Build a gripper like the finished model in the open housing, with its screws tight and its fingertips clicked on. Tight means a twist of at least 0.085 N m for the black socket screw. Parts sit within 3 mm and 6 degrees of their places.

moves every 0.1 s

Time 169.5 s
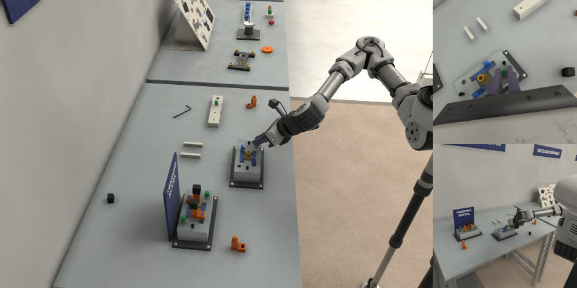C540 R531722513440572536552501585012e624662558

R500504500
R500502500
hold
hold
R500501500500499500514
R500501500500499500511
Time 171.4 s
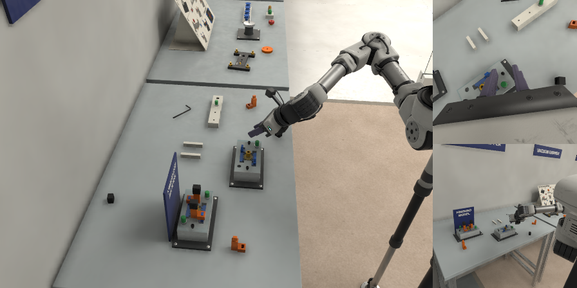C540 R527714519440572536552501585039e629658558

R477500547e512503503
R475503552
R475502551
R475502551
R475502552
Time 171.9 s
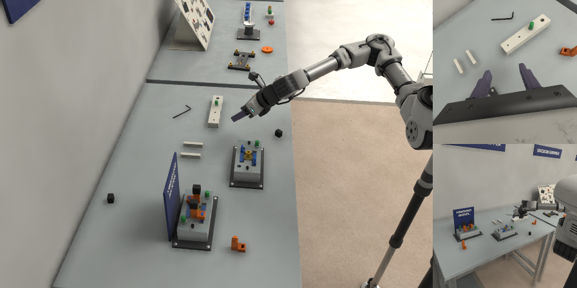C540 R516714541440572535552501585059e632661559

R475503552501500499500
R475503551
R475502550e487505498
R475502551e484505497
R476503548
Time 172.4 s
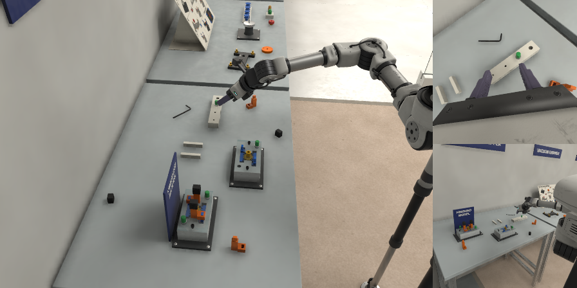C540 R502716570441572536552500585059e626664559

R479506542
R484510531
R489512520
R495511510
R498508503
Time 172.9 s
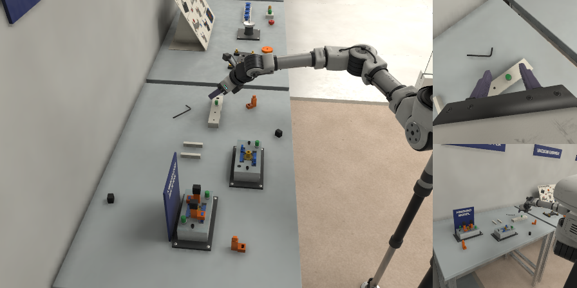C540 R495720585441572536552500585059e620669558

hold
hold
hold
R500501500
hold
hold
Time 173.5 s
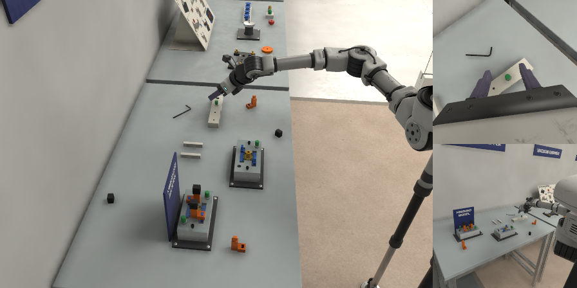C540 R495721585441572536552500585059e620670558

hold
R500504500500500500481
R500508500500500500475
R501515500
R501518500
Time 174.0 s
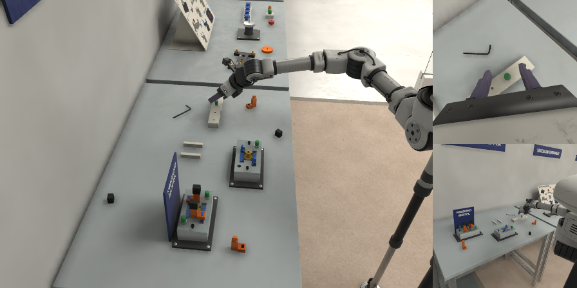C540 R495725585441572536552500585059e620671558

R501518500
R500515500
R500510500
R500506500
R500503500
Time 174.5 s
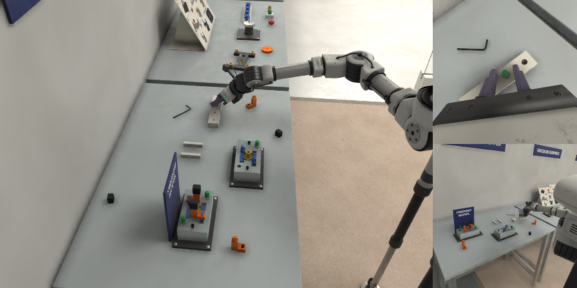C540 R495731585441572536552500585034e619675558

hold
hold
R500500500500500500466
hold
hold
hold
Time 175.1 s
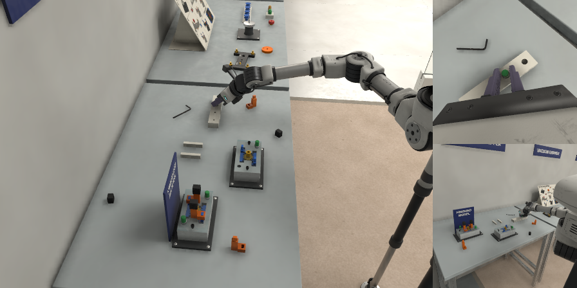C540 R495732585441572536552500585017e619675558

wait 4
R500500500500500500540
R500500500500500500540
R500500500500500500540
R500500500500500500540
R500500500500500500533
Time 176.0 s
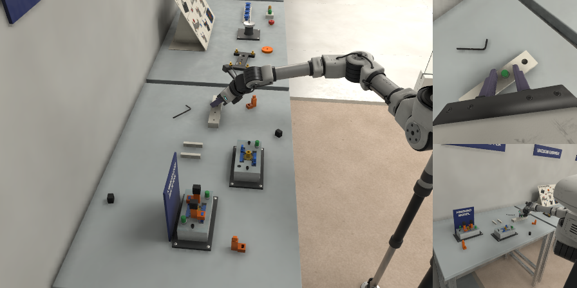C540 R495732585441572536552500585041e619675558

hold
hold
hold
hold
hold
R500494500
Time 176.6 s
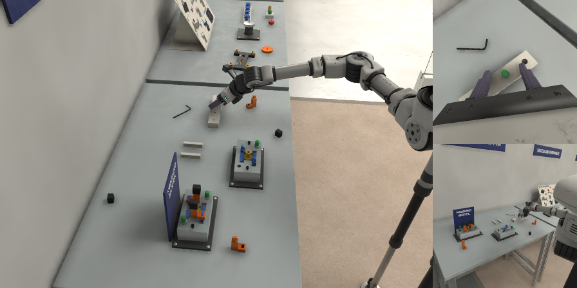C540 R495732585441572536552500585060e619675558

R500489500
R500482500
R500480500
R500480500
R500485500
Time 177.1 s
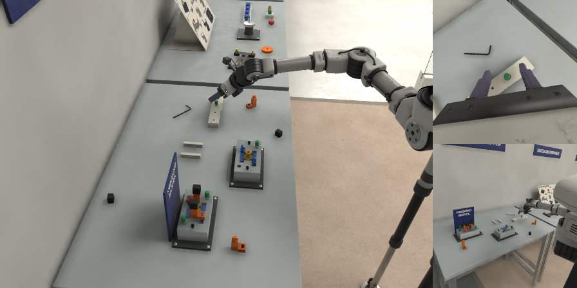C540 R495724585441572536552500585060e620671558

R500492500
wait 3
R500500500
hold
hold
R500504500500500500480
R500509500500500500474
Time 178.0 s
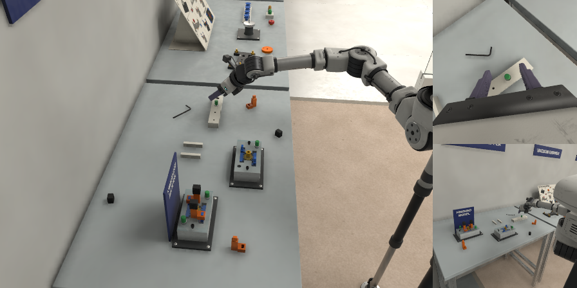C540 R496722585441572536552500585060e620670558

R500515500
R499517500
R500517499
R500515499
R500511500
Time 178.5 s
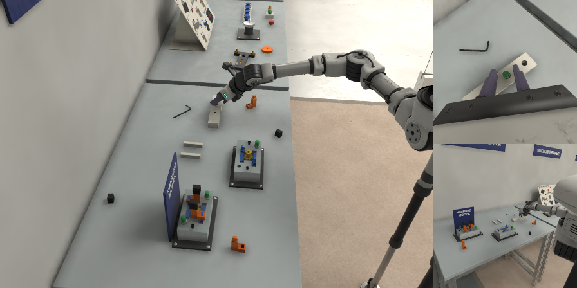C540 R495730585441572536552500585034e619675558

R500507500
hold
hold
hold
R500500501501500500466
hold
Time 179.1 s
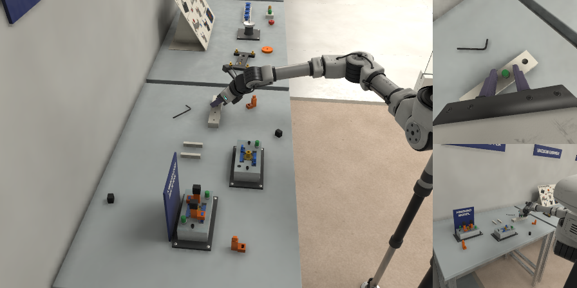C540 R495731585441572536552500585034e619676558

R500500500
hold
hold
hold
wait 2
R500500500499500500540
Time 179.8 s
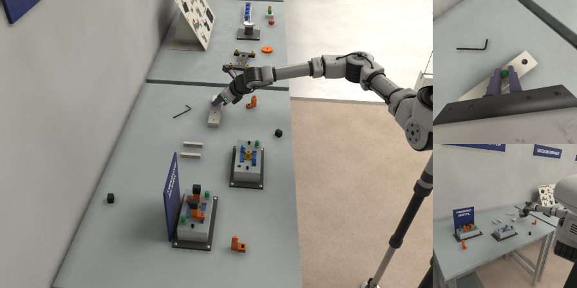C540 R495731585441572537552500585016e619676558

R500500500499500500540
R500500499500500500540
R500500499500500500540
R500500500500500500539
hold
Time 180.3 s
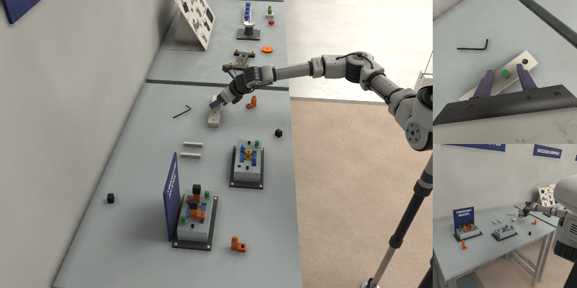C540 R495731585441572536552500585057e619676558

hold
hold
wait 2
R500495500
R500489500
R500482500
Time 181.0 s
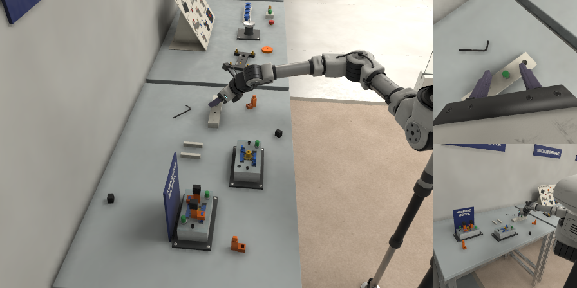C540 R495729585441572536552500585060e619675558

R500479500e502486500
R500481500e500485499
R500485500e500489499
R500493499
R499495500
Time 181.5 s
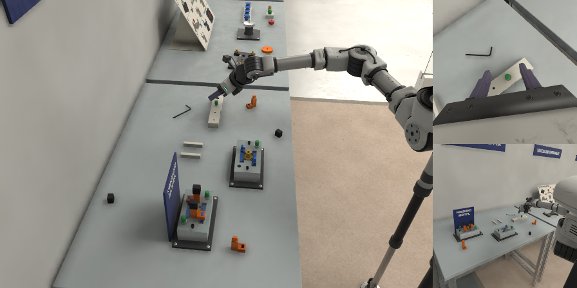C540 R495721585441572536552500585060e620669558

hold
hold
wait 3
R500504500500500500480
R500509500500500500474
R500515500
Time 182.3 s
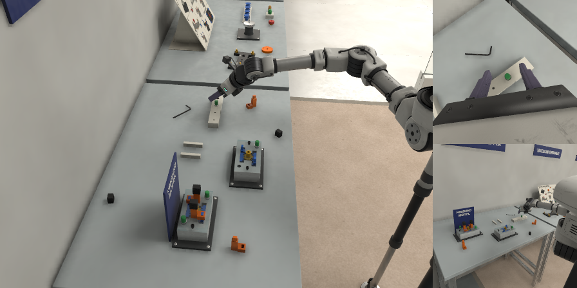C540 R495723585441572536552500585060e620670558

R500518500
R500518500
R500515500
R500511500
R500507500
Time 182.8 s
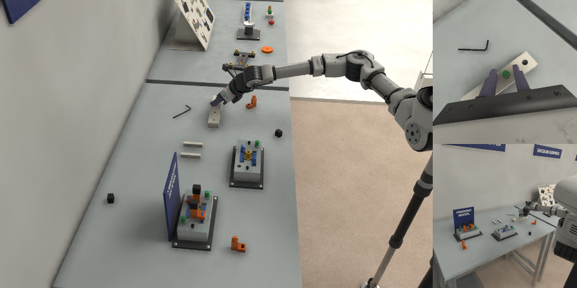C540 R495731585441572536552500585034e619674558

R500503501
hold
hold
R500500500500500500466
hold
hold
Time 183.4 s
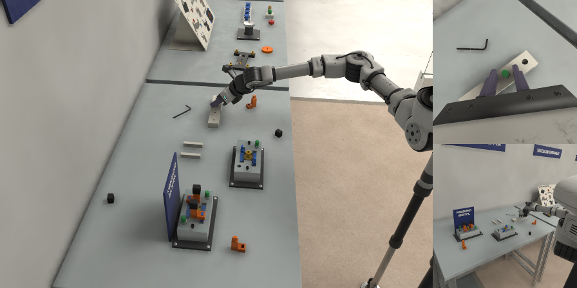C540 R495732585441572536552500585026e619675558

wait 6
R500500499
hold
hold
R500500499500500500514
R500500499500500500507
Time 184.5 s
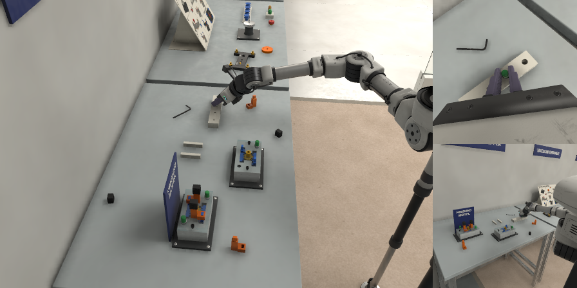C540 R495732585441572537552500585016e619675558

hold
hold
hold
hold
hold
hold
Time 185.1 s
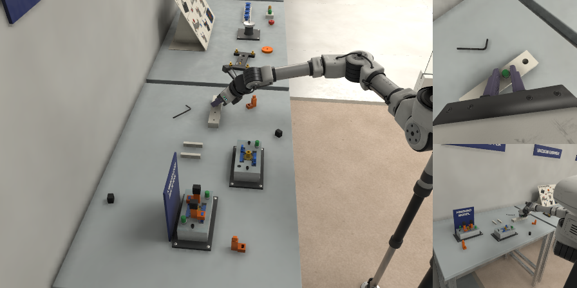C540 R495732585441572536552500585023e619675558

R500499500
R500497500
R500496500500500500477
hold
hold
hold
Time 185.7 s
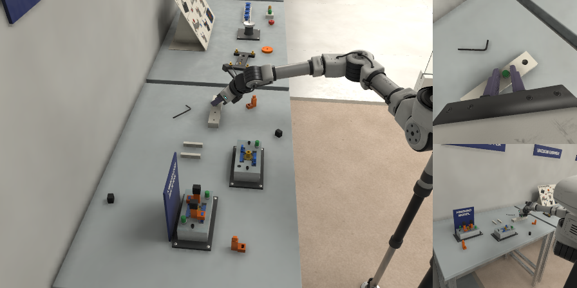C540 R495731585441572536552500585023e619674558

hold
hold
hold
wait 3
R499496499
R499491499
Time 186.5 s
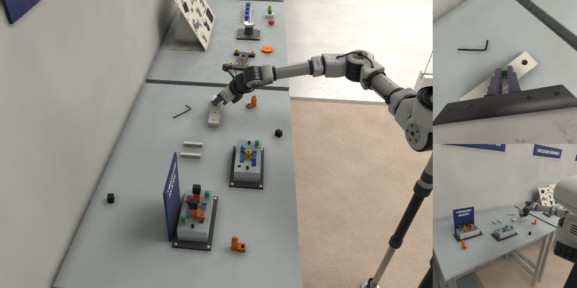C540 R495731585441572537552500585012e619674558

R500483496
R501477492
R503475480499499500500
R506477471
R508483459500498500500
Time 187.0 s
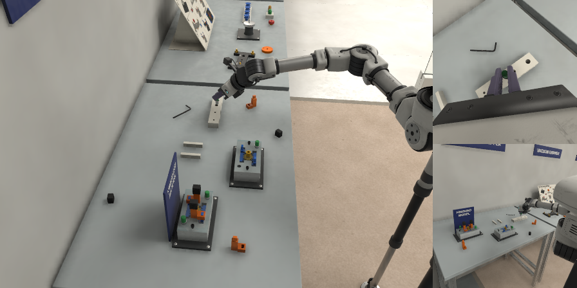C540 R496720578440572536551500586012e621668558

R510488451
R511490446
R511490445499499500500
R511491445499498500500
R511493445e495488497
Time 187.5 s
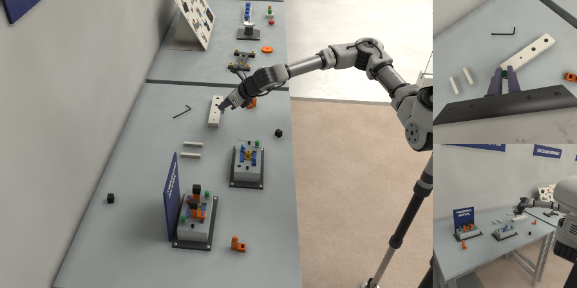C540 R502714551439572534549500587012e623663558

R510493445500498500500e492488496
R510493444e489489495
R511494445499499500500e487492494
R511494445500499500500
R511496445500498500500
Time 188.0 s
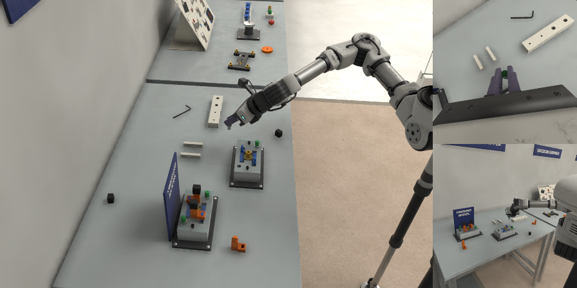C540 R507711526438572533548501588012e618657555

R511496444
R511497444499498500500
R511498445
R509502452500499500500e473495485
R508506461500499500500
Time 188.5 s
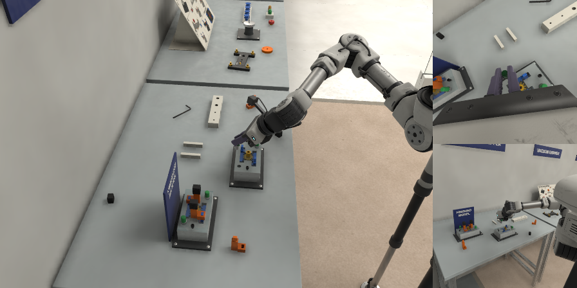C540 R513710496437571530545501589012e605656549

R505512474
R503516485
R501515494
R500510498
R500505500
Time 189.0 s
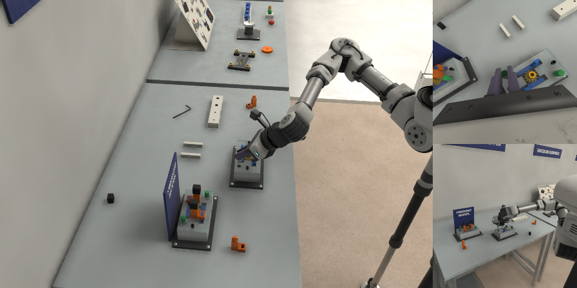C540 R514716489437572530544501590012e599658546

hold
hold
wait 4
R500503501
R500505501
R500506501
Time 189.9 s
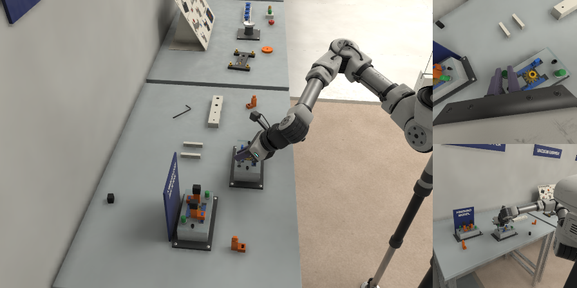C540 R514717489437572530544501590012e599659546

R500505500
R500505500
R500504500
R500505500
hold
hold
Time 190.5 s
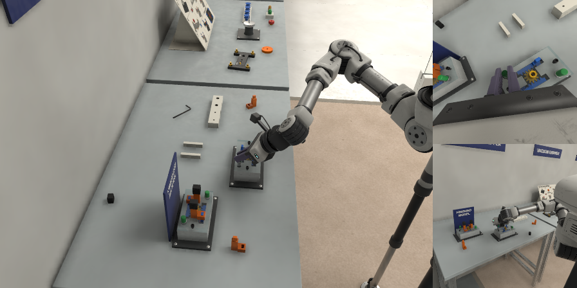C540 R514719489436571530544502590012e598660546

R500501500
R500498500
R500497501
hold
R500501500
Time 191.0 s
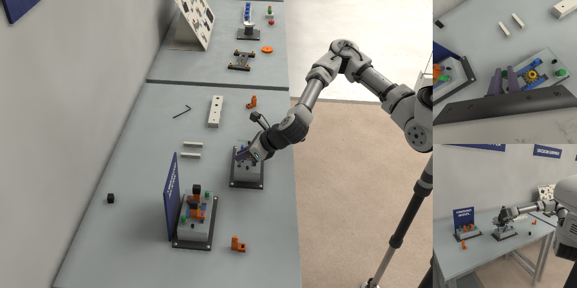C540 R514718489437572530544502590012e599659547

R500504500
R500505500
R500504500
hold
hold
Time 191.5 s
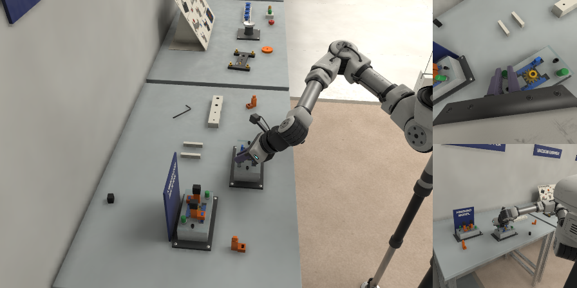C540 R514720489437572530544501590012e598660547

hold
R500502499
R500503499
R500506499
R500508499
R500509499
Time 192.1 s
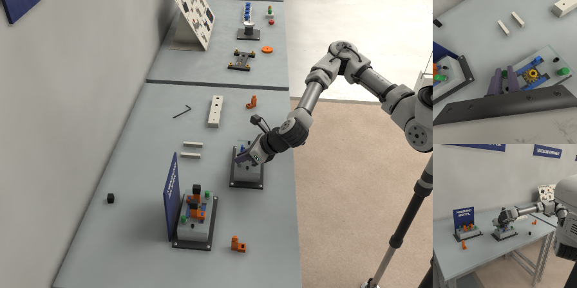C540 R514720489436571531544501590012e598661546

R500510499
hold
R499508500
hold
hold
